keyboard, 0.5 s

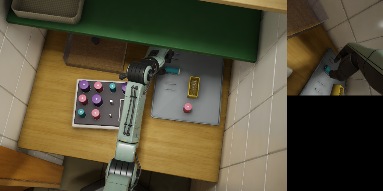R 82 1352 490, 42 91 -6, 14 1 99, 21, tips 20 28 148, 20 84 150, 8 53 89, -13 48 80. Base. Camera 2273, 0 97 26, 100 0 0

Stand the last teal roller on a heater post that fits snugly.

> d2 f3 w1
